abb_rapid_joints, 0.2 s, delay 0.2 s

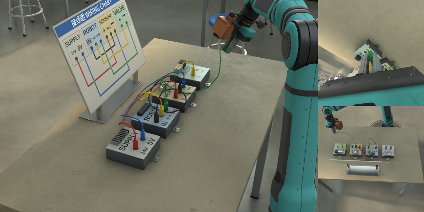R joints 63 9 93 25 75 -132, 464 -579 149, 40 13 -91, -83 47 -30, 12. Camera 40 865 835, 38 -75 -54, -89 -45 1
MoveAbsJ [62.6,8.7,92.9,25.4,75.3,-131.9], vmax, fine, tool0;
g_MoveTo 11.8;

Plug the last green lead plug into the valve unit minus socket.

MoveAbsJ [63.7,9.8,92.2,39.1,78.8,-121.6], vmax, fine, tool0;
g_MoveTo 0.0;
